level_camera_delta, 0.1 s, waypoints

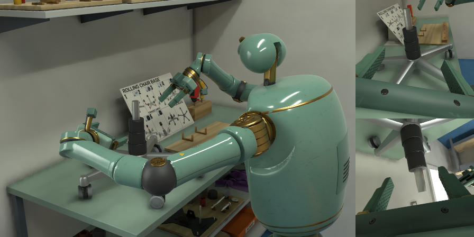R -50 451 1620, -69 63 -35, 45 0 -89, 80. L -227 472 1327, 33 16 93, 86 34 -37, 100. Base. Camera 750, -1 31 95, 100 2 0

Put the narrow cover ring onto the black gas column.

done
